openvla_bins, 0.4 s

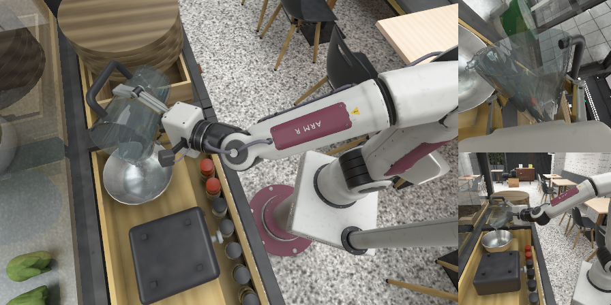R -217 -90 537, -88 -31 35, -10 -62 -78, 111. Camera 1691, 5 -39 -92

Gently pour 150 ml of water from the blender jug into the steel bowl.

128 128 128 128 128 128 181
